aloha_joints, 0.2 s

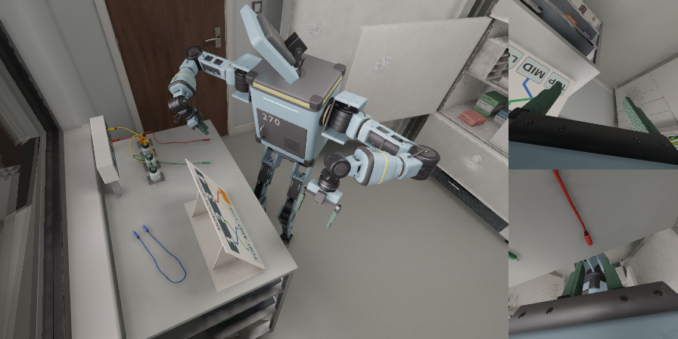R joints 103 99 -108 127 -68 86 69, 191 -382 72, -40 41 -82, -71 -70 0, 32. L joints 119 75 -96 127 -102 78 -126, 441 339 199, 42 -1 -91, 1 100 -1, 110. Torso joints 487. Base. Camera 1050 454 1031, -59 -36 -73, -56 83 5
[2.077, 1.305, -1.681, 2.218, -1.782, 1.366, -2.208, 1.00, 1.799, 1.731, -1.879, 2.217, -1.190, 1.497, 1.203, 0.29, 0.487, 0.000, 0.000, 0.000]

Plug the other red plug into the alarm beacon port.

[2.077, 1.305, -1.681, 2.218, -1.782, 1.366, -2.208, 1.00, 1.795, 1.730, -1.882, 2.215, -1.193, 1.490, 1.198, 0.29, 0.487, 0.000, 0.000, 0.000]
